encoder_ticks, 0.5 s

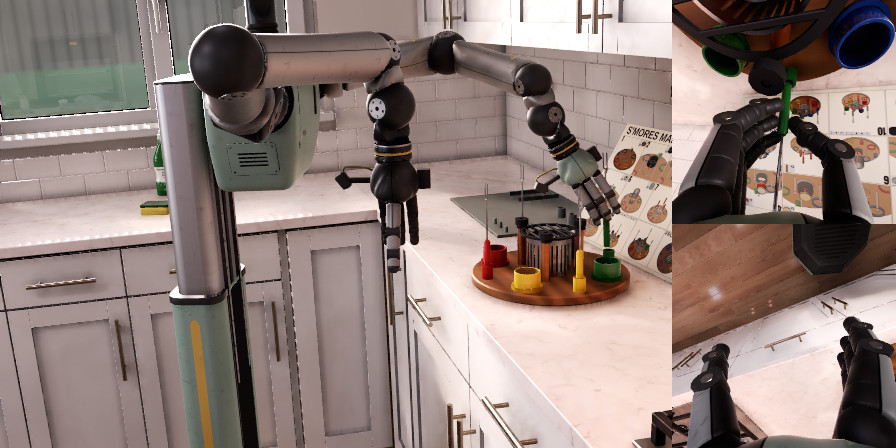R joints 157 74 -146 140 -85 17 59, 338 -358 193, 0 0 -100, 0 100 0, 126, tips 0 -75 145, 23 74 147, 0 74 147, -23 74 147. L joints 98 17 -108 76 -60 -14 65, 732 73 132, 50 -3 -87, -9 99 -9, 9, tips 0 13 145, 23 -9 145, 0 -13 147, -23 -10 145. Torso joints 824. Base. Camera 455 -1612 573, -16 95 -26, 99 15 -7
3830,2890,386,3645,1086,2237,2719,126,0,-75,145,23,74,147,0,74,147,-23,74,147,3164,2236,824,2907,1365,1892,2792,9,0,13,145,23,-9,145,0,-13,147,-23,-10,145,824,0,0,2048

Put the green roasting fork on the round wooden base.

3830,2890,386,3645,1085,2237,2718,126,0,-75,145,23,74,147,0,74,147,-23,74,147,3161,2236,823,2906,1368,1891,2789,0,0,10,144,23,-10,145,0,-6,144,-23,-10,145,824,0,0,2048
